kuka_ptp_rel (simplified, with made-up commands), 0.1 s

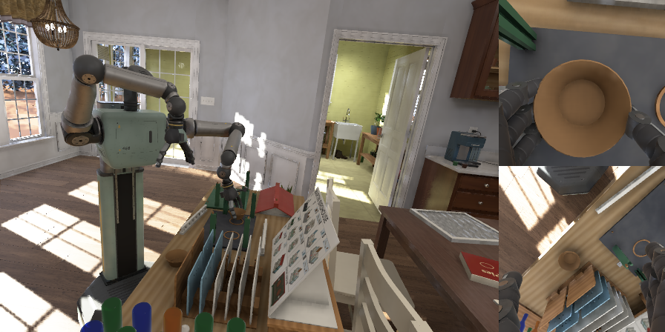R joints 138 5 -104 103 -68 45 101, 407 52 385, 0 0 -100, 0 100 0, 126, tips 0 -75 145, 23 74 147, 0 74 147, -23 74 147. L joints 97 71 -121 125 -69 -32 -88, 433 405 67, 27 23 -94, 65 -76 0, 75, tips 0 49 145, 23 -46 147, 0 -44 147, -23 -34 146. Torso joints 676. Base. Camera 1441 -510 709, -69 67 -27, 68 73 9

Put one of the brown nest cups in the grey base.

R: PTP_REL {A1 0.01, A2 0.01, A3 0.04, A4 0.05, A5 0.00, A6 -0.01, A7 0.05}
L: PTP_REL {A1 -0.17, A2 -0.04, A3 -0.07, A4 0.03, A5 0.16, A6 -0.18, A7 0.03}
L: GRIP(60.5)
